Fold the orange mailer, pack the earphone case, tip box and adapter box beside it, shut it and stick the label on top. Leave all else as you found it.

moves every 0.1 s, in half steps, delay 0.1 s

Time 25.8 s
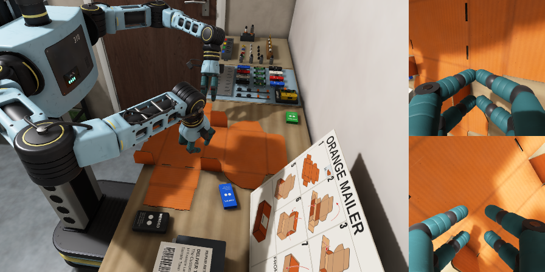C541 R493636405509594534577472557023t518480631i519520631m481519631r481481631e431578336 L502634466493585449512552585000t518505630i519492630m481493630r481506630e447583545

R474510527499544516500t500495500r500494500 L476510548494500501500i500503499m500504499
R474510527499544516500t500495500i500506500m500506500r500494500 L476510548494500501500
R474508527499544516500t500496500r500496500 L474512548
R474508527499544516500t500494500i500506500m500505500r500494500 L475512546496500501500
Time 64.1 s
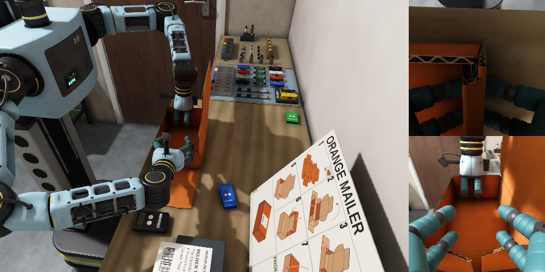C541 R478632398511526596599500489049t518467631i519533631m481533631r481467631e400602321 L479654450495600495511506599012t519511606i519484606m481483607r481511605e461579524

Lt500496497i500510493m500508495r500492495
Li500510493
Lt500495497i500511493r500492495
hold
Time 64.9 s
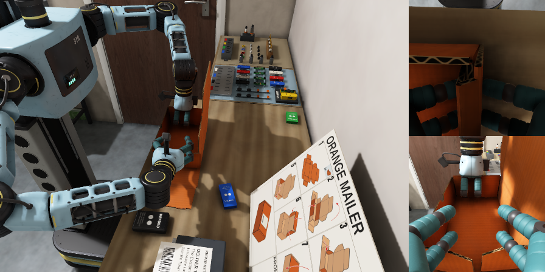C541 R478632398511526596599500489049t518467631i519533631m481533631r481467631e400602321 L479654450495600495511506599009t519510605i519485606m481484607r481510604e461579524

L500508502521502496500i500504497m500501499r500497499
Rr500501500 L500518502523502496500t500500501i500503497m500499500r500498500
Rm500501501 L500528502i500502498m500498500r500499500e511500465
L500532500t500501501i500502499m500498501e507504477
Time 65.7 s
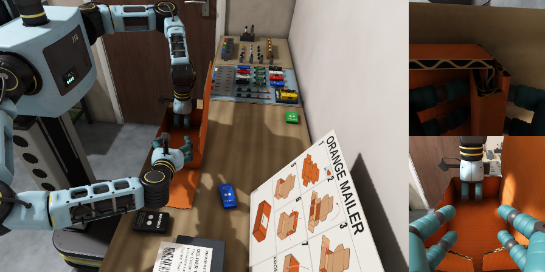C541 R477632398511526596599500489049t518467631i519533631m481535632r481467631e401602322 L480656451498600505511495599008t519511607i519487606m481484606r481511605e462578518

hold
Rm500497499 Li500501500
hold
hold
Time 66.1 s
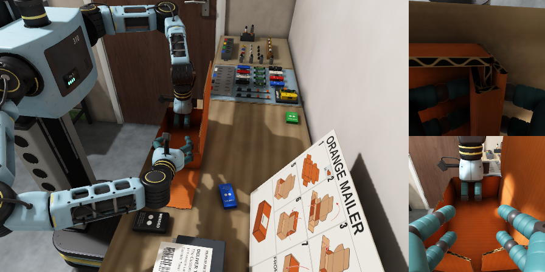C541 R478632398511526596599500489049t518467631i519533631m481533631r481466631e401602322 L480656451499600505511495599008t519511607i519487606m481485606r481511606e462578519

hold
R500504502 L500504500
R499506504r500502500 L500502500t500496497i500505497m500503498r500493496
R499510504 Lt500493495i500509493m500508494r500489492
R499510504 Lt500493495i500509493m500509494r500489492
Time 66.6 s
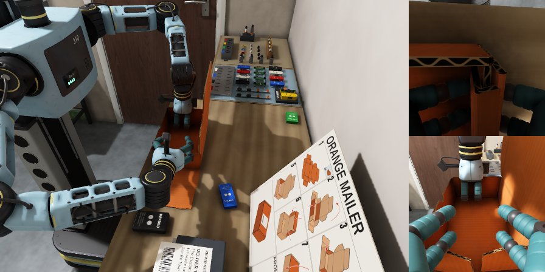C541 R478632398511526596599500489049t518467631i519533631m481533631r481466631e401602322 L480656451499600506511495599006t519510607i519488606m481486605r481510606e462578519

Rm500500501r500502501 Lt500492495i500510494m500508496r500488492
R498510502 Lm500506497
Rr500502501
Lr500488491
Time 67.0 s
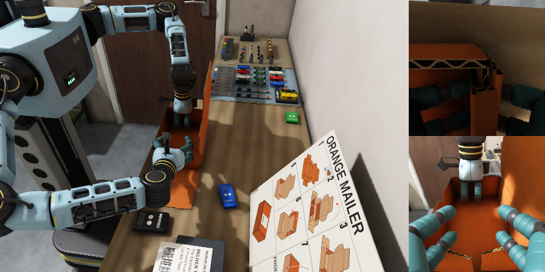C541 R478632399511526596599500489049t518467631i519533631m481533631r481467631e401602322 L480656451499600506511494599003t519509607i519489606m481489604r481509606e462578518

Rr500502500
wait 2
L500510498t500493496i500508494m500504498r500490492
L500518498t500494496i500507495m500503499r500491493
L498522498t500495497i500506496m500502499r500491494
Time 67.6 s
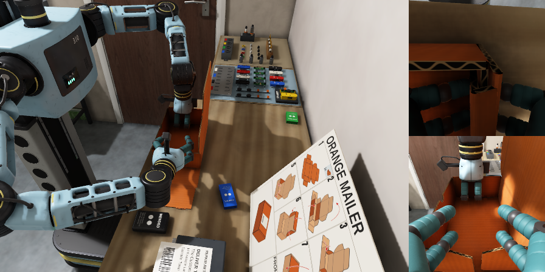C541 R478632399511526596599500489049t518467631i519533631m481533631r481468631e401602322 L480656451499600506511495599003t519509607i519489606m481489604r481508606e462578518

L498528498r500492495
L500530498i500505497r500493496
Rm500500499r500500499 L500530498
R502510500r500499499 Lt500496498m500502500
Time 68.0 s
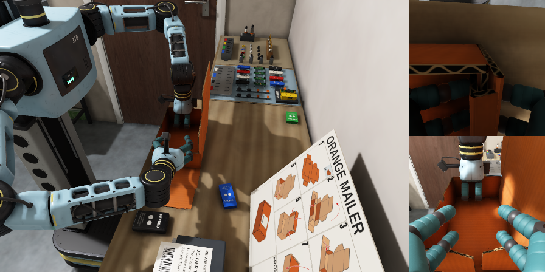C541 R477632399511526596599500489049t518467631i519533631m481533631r481469631e401603322 L480656451499600505511495599004t519509606i519489605m481488604r481509606e462579518

Li500505498
R504502499r500498500 L504502499500500500500
Rr500497501
hold
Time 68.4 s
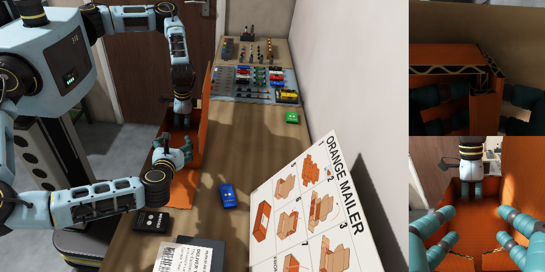C541 R478632398511526596599500489049t518467631i519533631m481533630r481468630e401603322 L480656451499600505511495599004t519509607i519488606m481488605r481509606e462579519

Rm500500501
hold
hold
hold
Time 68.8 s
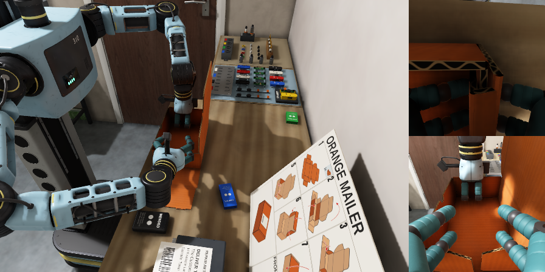C541 R478632398511526596599500489049t518467631i519533631m481532631r481466631e401603322 L480656451499600505511495599004t519509607i519488606m481488605r481508606e462579519

Rm500501500
R498506502 L500504502504500501500t500495497i500507496m500504498r500492495
R498508502500500498500 L501502504510500500500i500507495
R498512502r500501500 L501502506513500498500m500504497
R498514502499498496500
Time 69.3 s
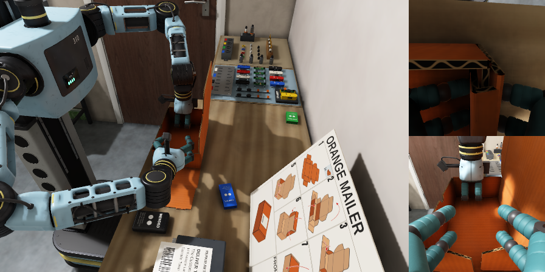C541 R478632398511526596599500488049t518467631i519533631m481533631r481466631e401603322 L480656451500600509511491599004t519508607i519488606m481488605r481508606e463578517

R497516504 L501506504
L501512504i500508495
R497514504 L501516504
L501520504
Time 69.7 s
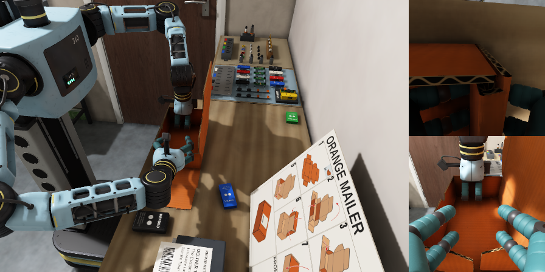C541 R478632398511526596599498489049t518467631i519533631m481533631r481470631e401603322 L480656451500599511510489599004t519508607i519488606m481487604r481508606e463578516

Rr500497501 L501522504
R499514504502500500500m500502500r500496501
Rr500495501
Rr500494501
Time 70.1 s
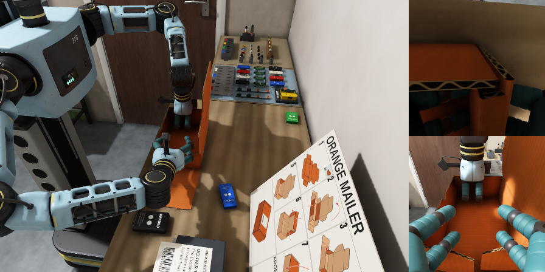C541 R478632398511526596599498489049t518467631i519533631m481533631r481471631e401603322 L480656451500599511510489599004t519508606i519488605m481488604r481507606e463578516

Rm500501501r500493501
Rr500492501
hold
Rr500491500
Li500506497m500503499r500494496
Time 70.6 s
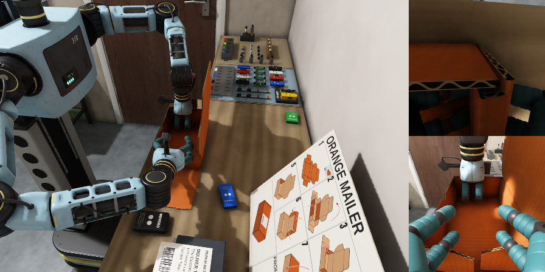C541 R478632398511526596599498489049t518467631i519533631m481533631r481469631e401603322 L480656451500599511510489599004t519508606i519488605m481488604r481507606e463578516

Rm500502500r500491500 L500522502500500502500t500498499i500504499m500501501r500496498
Rr500491500 L500524502498500502500t500498500i500503500m500500502r500497499
L500528500495500503500t500499500i500502500m500499502r500498500
Rr500491500 L500530500i500501500m500498502r500499500
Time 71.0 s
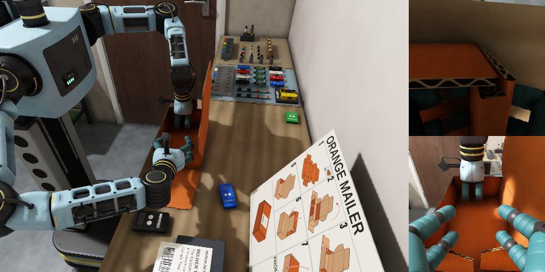C541 R478632398511526596599498490049t518467631i519533631m481533631r481468631e402603322 L480656451500600509510491599004t519508607i519488606m481487605r481508606e463579517

Rr500491501 Lt500499501i500501501m500498502
R504502501500500500500r500490501 L504502501500500500500i500500501
Lt500499500
Lr500498500
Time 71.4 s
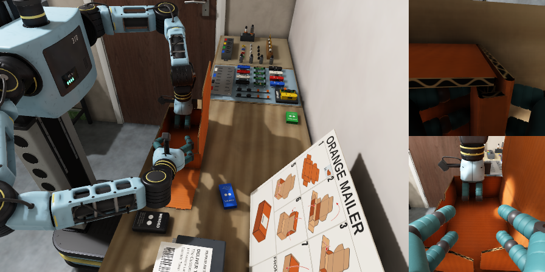C541 R478632398510527596599498490049t518467631i519533631m481532631r481465631e402603322 L481656451500600509510491599006t519509608i519487606m481485607r481509607e463579517

hold
Rm500503500
Rr500496500
Rr500497500 Lt500499500r500499500
Rr500498500 Lt500499500r500500499
Rr500499500 Lt500502500i500498500m500498500r500502500
Rr500499500 Lt500504500i500496500m500496500r500504500
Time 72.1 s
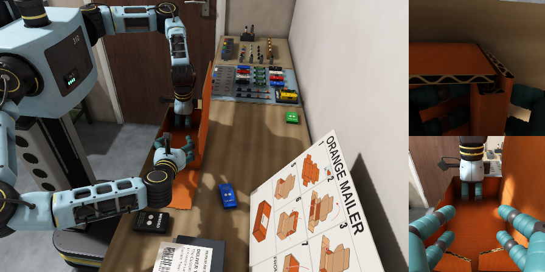C541 R479632398510526596599498490049t518467631i519533631m481534631r481464631e401603322 L481656451500600509510491599007t519510608i519487607m481485607r481510607e463579517

Rr500499500 Lt500508500i500493501m500495501r500508501
Rr500499500 L500504502t500508500m500498501r500508501
R498504502r500500499 Lt500505501i500498502m500500502
Lr500503501
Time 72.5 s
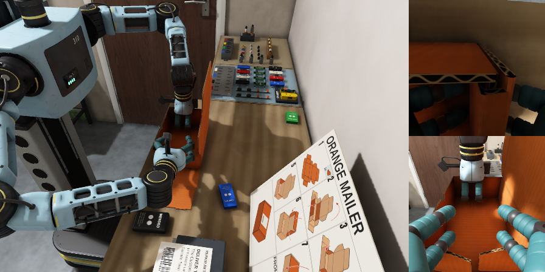C541 R479632398511526596599498490049t518467631i519533631m481534631r481465631e401603322 L481656451500600509510491599021t519518608i519481607m481482607r481517608e463579517

Rm500501499r500501500 L498500502497500504500i500500502m500500503
L496488499493502507500
L494468499488504508500i500499502m500499503
Rm500501500 L496436499487504505500i500500501
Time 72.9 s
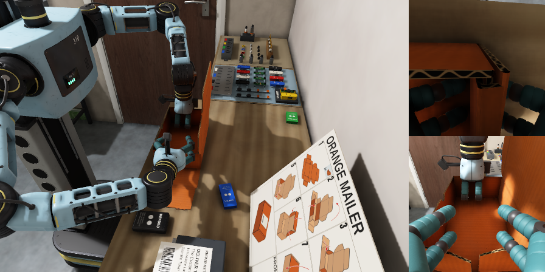C541 R479632398510526596599498490049t518467631i519533631m481533630r481466631e401603322 L481654451498600505511495599021t519519609i519481609m481482610r481518609e462578519

L496410499489502504500m500500499
Rm500501501r500501500 L498398502e492456521
L498408500t500495500i500506500m500506499r500495501
Rm500501501 L498436498r500495500
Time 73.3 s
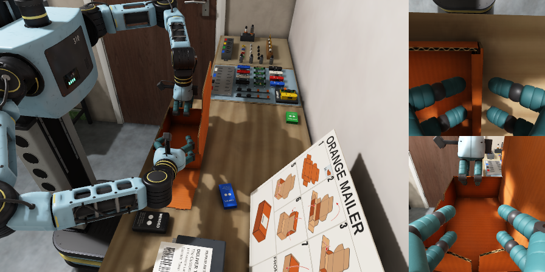C541 R479632398511526596599498490049t518467631i519533631m481533631r481466631e401603322 L480639450497600500512500599019t519518609i519482610m481483609r481518609e461572523

Rr500501501 L499466496t500495500i500506499m500505500r500495500
L499490496t500495500i500506499m500505500r500495500
L498504498t500495500i500505500m500505500r500495500
Rr500501500 L498514500t500495500i500505500m500505500r500495500
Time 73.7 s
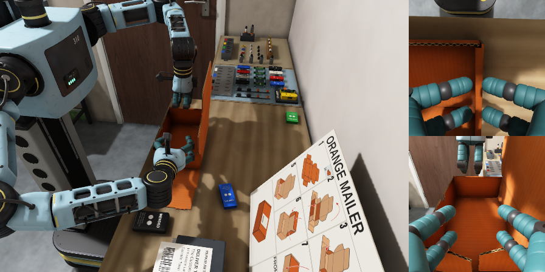C541 R479632398511526596599498490049t518467631i519533631m481533631r481467632e401603322 L480635450496600501512500599005t519511609i519490609m481489609r481511609e461571522

L500524502t500495500i500505500m500505500r500495500
L500532502t500495500i500505500m500505500r500495500
L500538502t500499500i500501500m500501500r500499500
L498534500t500498499i500503498m500503498r500498499
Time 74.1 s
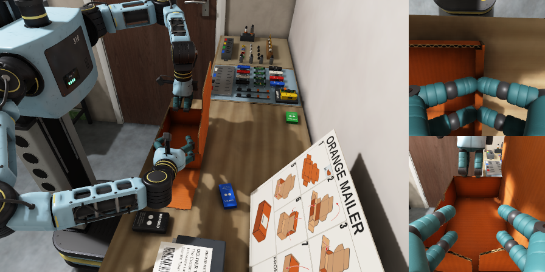C541 R478632398511526596599498489049t518467631i519533631m481534631r481467631e401603322 L480638450497600500512500599000t519506608i519493610m481493610r481506607e461572522

L498536500t500498498i500505496m500505496r500497499
R502502500 L502500500500500500500t500498500
Rm500499500
R502500500 Lr500498502
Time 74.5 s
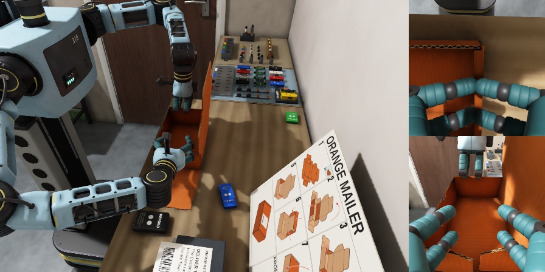C541 R479632398510526596599498490049t518467631i519533631m481534631r481468631e402603322 L480639450497600500512500599000t519506607i519494608m481494609r481505606e461573522

hold
Rr500500499 Li500505497m500505497r500497500
L498500500t500497499m500506496r500497499
R498492502 L496486491i500506496r500496499
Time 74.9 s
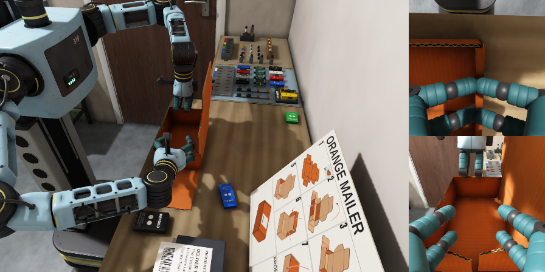C541 R479632398511526596599498489049t518467631i519533631m481533631r481467631e401603322 L481638450497600500512500599000t519506608i519494609m481494609r481505607e461573522

R498480502t500503500i500496500m500496500r500504500 L492466478t500496498i500507495m500507495r500496498
R498460502t500505500i500495500m500495500r500505500 L489462445r500495498
R496446499i500495500m500495500 L483474411t500496497i500508494m500508494r500494497e521490416
R496448491494494491500t500505500i500495500m500494500r500504500 L483514403m500508493r500494496e521504406
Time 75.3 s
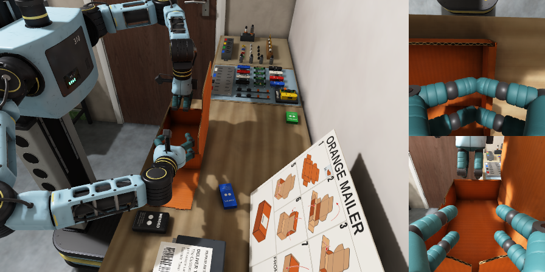C541 R479627398511526596599498489041t518471631i519529631m481529631r481471631e401601321 L479634442497600500512500599000t519505608i519494609m481494609r481505607e463571516

R496460479488486479500t500505500i500495500m500494500r500504500 L486552418t500495497i500509494m500509493r500493496
R495476473484478470500t500505500i500495500m500494500r500504500 L492586449t500495496i500510493m500510492r500493495
R496486469482474466500t500505500i500495500m500494500r500504500 L496602477i500510492
R496494469481474464500t500505500i500495500m500494500r500504500 L506592501t500496498i500507495m500507495r500495498
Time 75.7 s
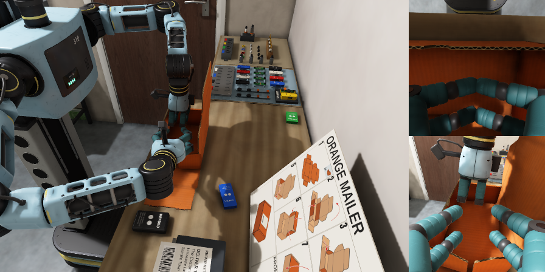C541 R478622394505533594599484500030t518477631i519523631m481522631r481475631e402598320 L478644431496600501512499599000t519505608i519495609m481494609r481504607e465576505

R495498466481474464500t500505500i500495500m500494500r500504500 L515568517t500501500i500501499m500502498r500501501
R493502466479474463500t500505500i500495500m500494500r500504500 L518538540m500501498
R493506464479474463500t500505500i500495500m500494500r500504500 L516516560500500500500i500501498r500501500e495498546
R495508466479474463500t500505500i500495500m500494500r500504500e510490500 L513506576
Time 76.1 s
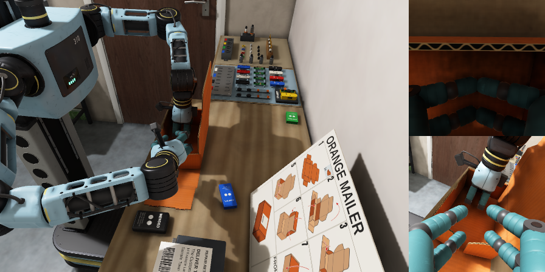C541 R477622388500543591592465517018t518483631i519518631m481516631r481479631e403597320 L481653436496600500512500599000t519507608i519494609m481493610r481506608e465580508

R494510468481474464500t500505500i500495500m500494500r500504501 L510500582
R494512468481474464500t500505500i500495500m500494500r500504501 L505504558
R494516468480474465500t500505500i500495500m500494500r500504500 L497512526
R494518470478474465500t500505500i500495500m500494500r500505500 L493522503
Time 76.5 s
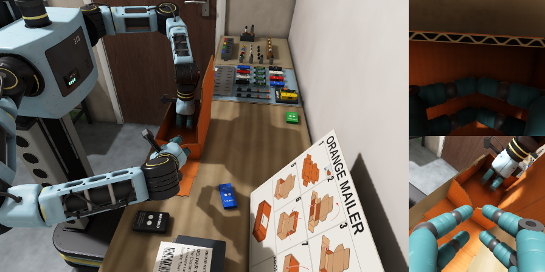C541 R477625382497553585579449534006t518490631i519512631m481509631r481484631e403596320 L482654446496600500512500599000t519507608i519494609m481493609r481507608e463579516

R494518470479474463500t500505500i500495500r500506500 L495526497
R494520470479474463500t500505500i500495500r500505500 L498526500
R493520472479474463500i500495500r500505500 L498524502
R495522473480474465500r500506500 Lt500498499i500503498m500502499r500497499
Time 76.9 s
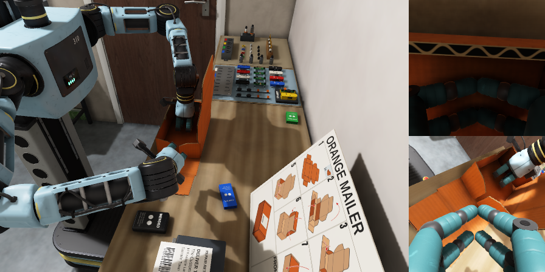C541 R475628376497563578561439552000t518494631i519508632m481505631r481489631e402595319 L482656445497600500512500599000t519507607i519494607m481494606r481507606e463580515

R497522475480474465500 Lt500493496i500511493m500510494r500490494
R497524475480474465500i500496498m500497499r500502499 Lt500489492i500516486m500516488r500484488
R497524475479474463500t500505498i500493497m500494497r500505497 L499520504i500516486
R496526477479474463500 Lt500490493i500516487
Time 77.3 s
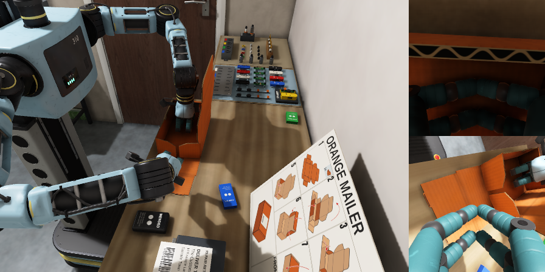C541 R475632372500571570539436566000t518494632i519507632m481505632r481492631e400594319 L481657445497600500512500599000t519505606i519495606m481496605r481505605e463580515

R496526479479474463500i500493497m500494497 Lt500489493i500517487m500516488r500484488
R498532481480476465500 Li500517486
R498538481484478470500 Lt500489492m500517487r500483487
R498532487488486479500 Li500518485
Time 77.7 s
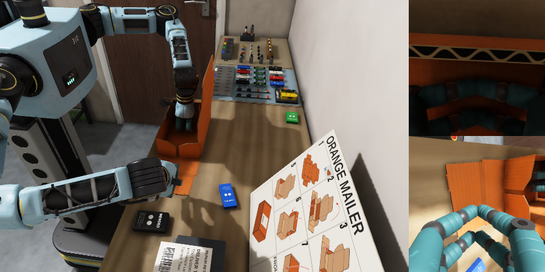C541 R474638368506578562516438577000t518495631i519507632m481504631r481492631e397593317 L482657445497600500512500599000t519504606i519495606m481496605r481505605e463580515

R499520494492492488500t500504498
Rm500495498
Ri500494497
Rt500503498
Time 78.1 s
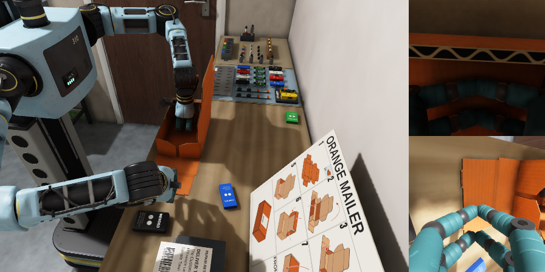C541 R474641367508580560510440579000t518494631i519507631m481504631r481492631e396593317 L482657445497600500512500599000t519505606i519495606m481496605r481505605e463580515

hold
Rr500504498
hold
R504500503m500496498
R503500505t500503499i500495498
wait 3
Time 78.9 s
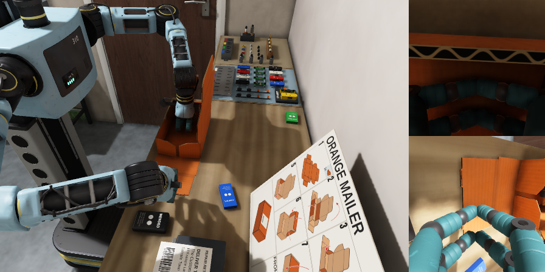C541 R474641367508580560510440579000t518494631i519507631m481504631r481491631e396593317 L482657445497600500512500599000t519505606i519495606m481496605r481505605e463580515

R487510502500504500500i500496498
R477522504500508500500t500502499
R476542505500508500500
R486554509
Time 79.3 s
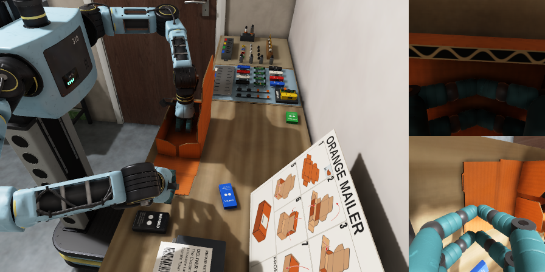C541 R472644367510580560512440579000t518494631i519507631m481504631r481491631e393592316 L482657445497600500512500599000t519505606i519495606m481496605r481505605e463580515

R496550511
R502536511i500496498
R504518513e508500502
R504508513r500503499e508498502
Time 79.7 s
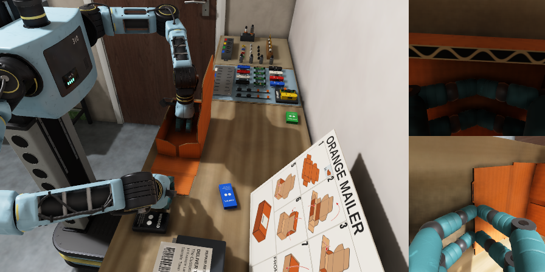C541 R471650369510580560513440579000t518494631i519507631m481504631r481492630e393594317 L482657445497600500512500599000t519505606i519495606m481496605r481505605e463580515

R503502515r500503499
R501502515m500496498
R502500513
R502498513t500512493i500482489m500482489r500517490
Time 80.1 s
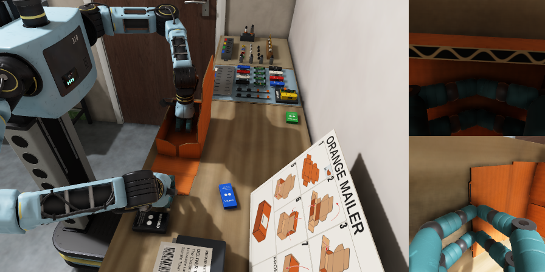C541 R472650370510580559513440579000t518493631i519507631m481505631r481492631e394594317 L482657445497600501512500599000t519505606i519495606m481496605r481505605e463580515

R502490511t500522485i500468476m500469475r500531477
R502480511t500519488i500475482m500474481r500525483
R502466511t500515492i500481488m500480487r500520488
R503456515t500512495i500487493m500485492r500514493
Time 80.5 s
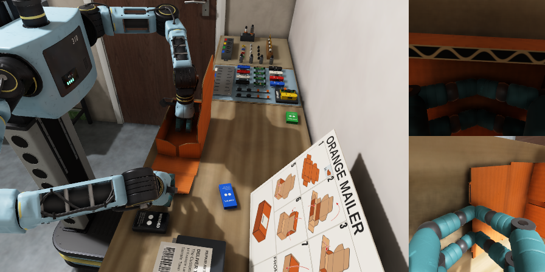C541 R472648370510580559513440579000t518493630i519503629m481503629r481493629e394593317 L482657445497600500512500599000t519505606i519495606m481496605r481505605e463580515

R504450523t501508498i500493497m500491496r500509497
R505448534t501496501i500502502m500502501r500500501
R508448553496502501500r500501501
R512450572489500502500t500498500m500501501r500503501
